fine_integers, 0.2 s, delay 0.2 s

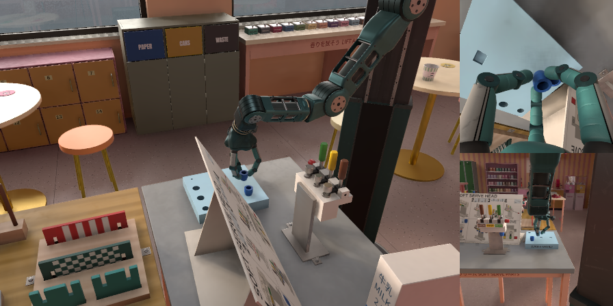R 386 -375 92, 8 9 -99, 63 77 12, 23, tips 0 -15 149, 20 11 152, -18 11 151. Base. Camera 1307 -59 750, -80 -31 -52, -36 93 0
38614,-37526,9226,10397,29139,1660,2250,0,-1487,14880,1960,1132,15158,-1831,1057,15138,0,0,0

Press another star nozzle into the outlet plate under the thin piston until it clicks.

35885,-38520,9919,10729,30043,-2346,807,0,-1507,14908,1005,587,14734,-957,559,14739,-3,0,5
